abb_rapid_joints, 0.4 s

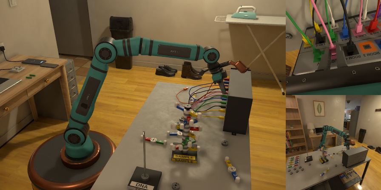R joints -17 19 79 -8 58 19, 912 226 189, 42 0 -91, -1 100 0, 15. Base. Camera 916 -1152 897, -29 83 -49, 95 32 -2
MoveAbsJ [-16.5,19.2,78.7,-7.8,58.0,18.9], vmax, fine, tool0;
g_MoveTo 14.7;
Set_base [0.0,0.0,0.0];

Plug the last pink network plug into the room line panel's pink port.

MoveAbsJ [-16.3,20.3,77.5,-8.0,57.5,18.8], vmax, fine, tool0;
g_MoveTo 0.0;
Set_base [-0.3,0.0,0.0];
